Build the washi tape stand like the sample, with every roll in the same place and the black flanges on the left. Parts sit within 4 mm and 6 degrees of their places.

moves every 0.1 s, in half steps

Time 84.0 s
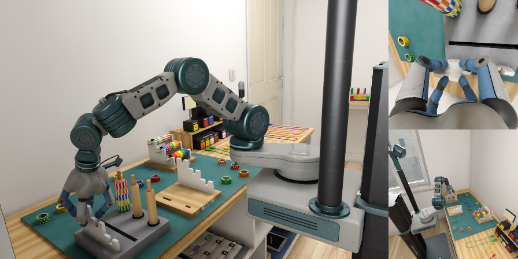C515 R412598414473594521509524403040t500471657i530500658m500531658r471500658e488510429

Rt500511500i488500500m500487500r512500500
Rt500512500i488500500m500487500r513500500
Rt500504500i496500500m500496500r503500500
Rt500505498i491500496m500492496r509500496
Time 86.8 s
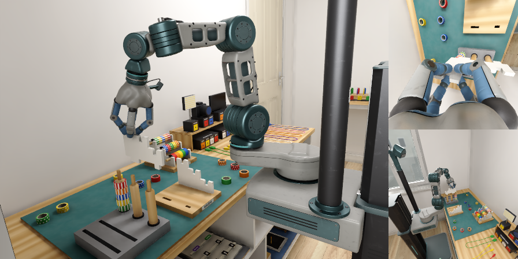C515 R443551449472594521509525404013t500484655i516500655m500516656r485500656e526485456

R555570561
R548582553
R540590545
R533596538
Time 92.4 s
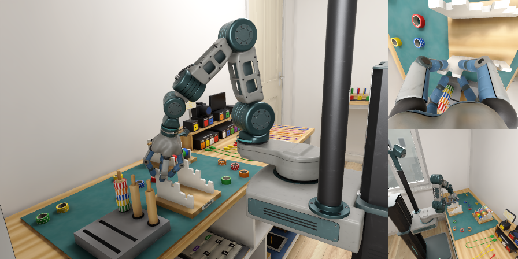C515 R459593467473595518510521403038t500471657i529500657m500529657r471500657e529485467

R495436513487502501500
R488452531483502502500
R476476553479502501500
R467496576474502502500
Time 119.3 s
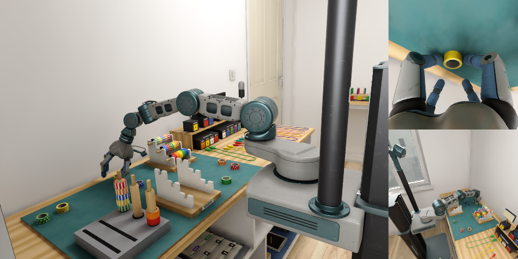C515 R394617524454588492450467420071t500455657i545500658m500545657r456500657e489540505

Rt500503500i495500499m500496500r504500500
Rt500503500i496500500m500497500r503500500
Rm500495500r505500500
Rm500495500r505500500
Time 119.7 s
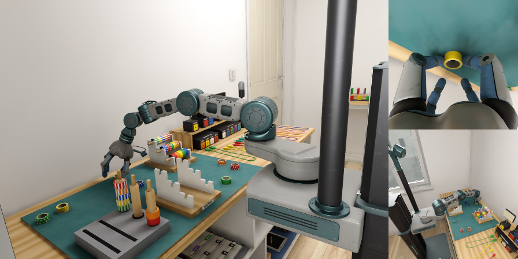C515 R394617524454588492450467420061t500460658i540500658m500539657r461500657e489540505

hold
Rt500502499i496500499m500499499r501500499
Rt500506498i491500497m500495498r505500498
Rt500508498i487500496m500491497r509500497
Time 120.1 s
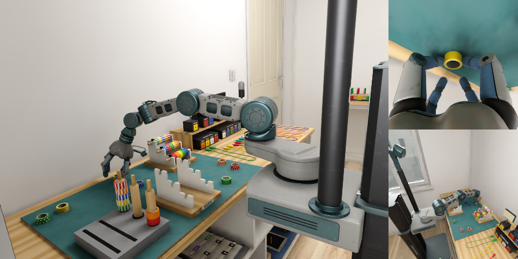C515 R394617524454588492450467420054t500461657i538500657m500534657r466500657e489540505

Rt500508498i487500496m500491497r510500497
R500490500t500508498m500493498e506500500
R500472500e507496502
R509458489500496500500e513472499
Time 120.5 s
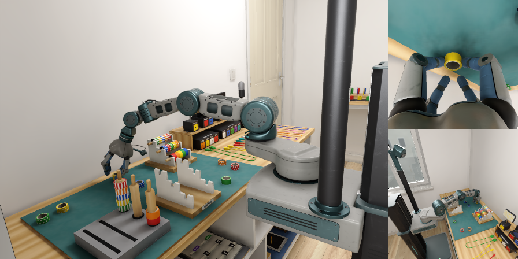C515 R394615524454588492450467420044t500463657i536500657m500526654r475500654e490540506

R519452468500492500500e524456493
R531450443500488500500e536442485
R544448425500486500500e547434477
R551448415499486499500
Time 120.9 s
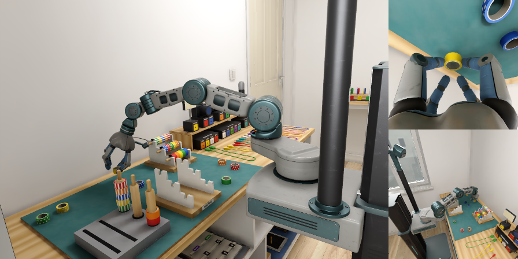C515 R399605516454588490455467417043t500463657i536500657m500525654r476500654e497528503

R552450409499484499500
R550450411499484499500
R550452411499484499500
R550450411499484499500
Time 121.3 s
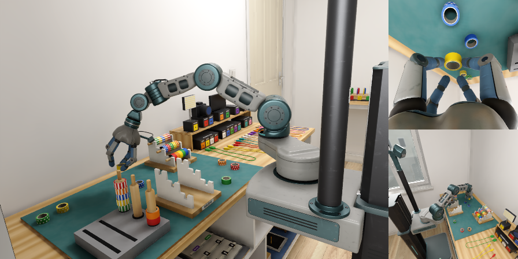C515 R410594497455588485465467413043t500463657i536500657m500525654r476500654e508515496

R550450411499484499500
R550450411499484499500
R550450411500484500500
R550450411500484500500e545466468
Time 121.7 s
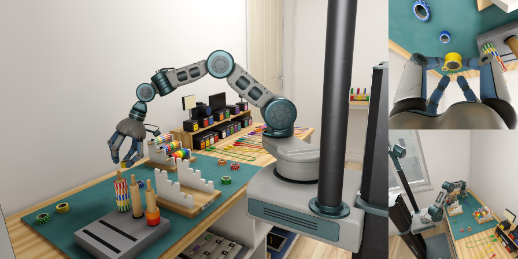C515 R422583475457588479476467409043t500463657i536500657m500525654r476500654e518505488

R550452411500484497500e543470470
R550454411500484497500e542470471
R550458408499484499500e539470471
R555464406499484499500e537476473
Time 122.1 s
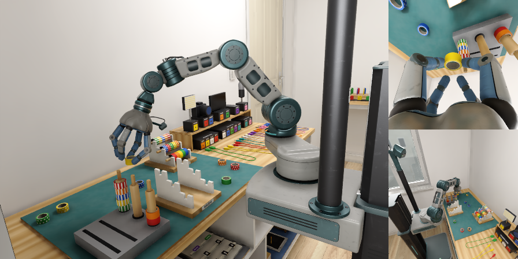C515 R433573456460588475486467407043t500463657i536500657m500525654r476500654e527498482

R555472406499484499500
R555476404500484500500
R555482404500484500500
R552488406499484499500
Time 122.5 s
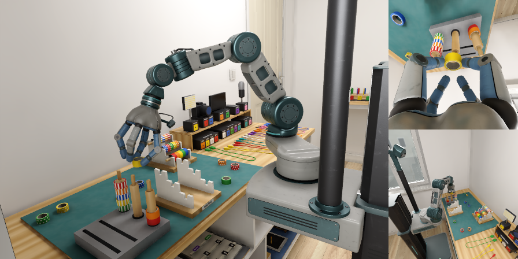C515 R445567435463588470497467406043t500463657i536500657m500525654r476500654e535494476

R547494416499486499500
R537504434500490500500
R522516459501492499500
R509518483500494500500
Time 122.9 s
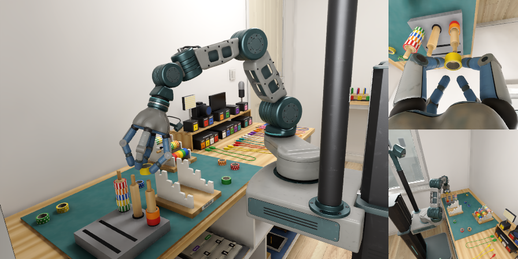C515 R453568421466588468504467406043t500463657i536500657m500525654r476500654e537492472

R502512496499496499500
hold
hold
hold
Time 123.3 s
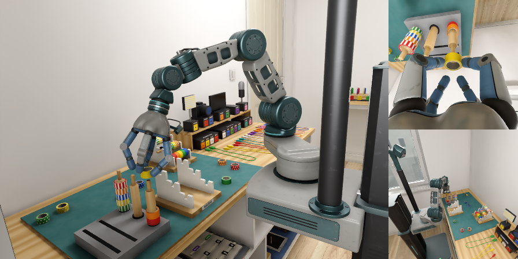C515 R453570420467588467506467406043t500463657i536500657m500525654r476500654e537493472

hold
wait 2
R500520500i489499497
R501542499i489499497
R501556499i489499497
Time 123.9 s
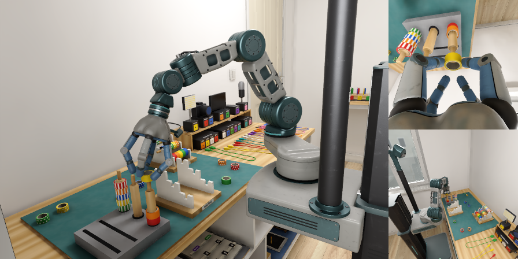C515 R453574420467588467506467406043t500463657i536500657m500525654r476500654e535493471

R500558500i490499497
R500558503i490499497e490522493
R501554501i490499497e490520493
R503550500i490499497
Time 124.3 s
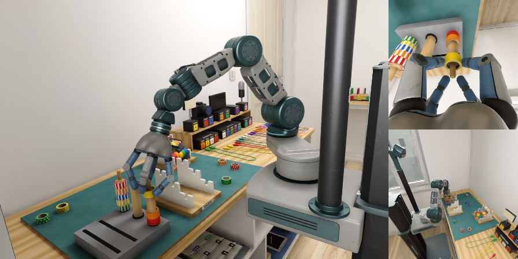C515 R453585420467588467506467406043t500463657i536500657m500525654r476500654e533497470

R500548500i490498497
R500546500i490498497
R500540500i490498497
R500524500i490498497
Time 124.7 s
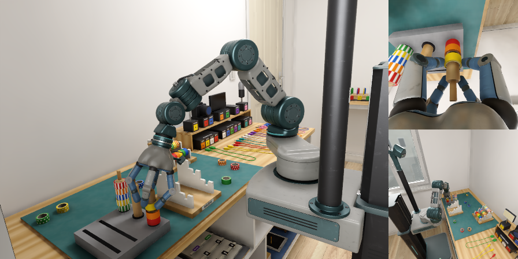C515 R453596420467588467506467406043t500463657i536500657m500525654r476500654e529500468

Ri490498497
Ri490498497
Ri490498497
Rt500505499i492499498
Rt500502500i497500500
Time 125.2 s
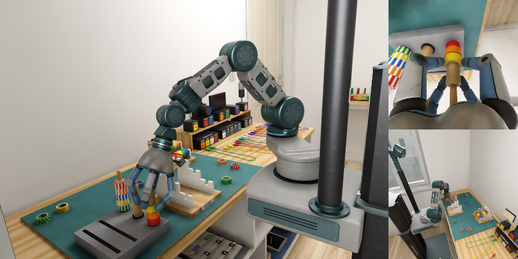C515 R453597420467588467506467406043t500463657i536500657m500525654r476500654e529500468

Rt500499500i501500500m500501500r499500500
Rt500497500i503500500m500503500r497500500
Rt500495499i504500499m500506500r494500500
Rt500494500i505500499m500513502r487500502
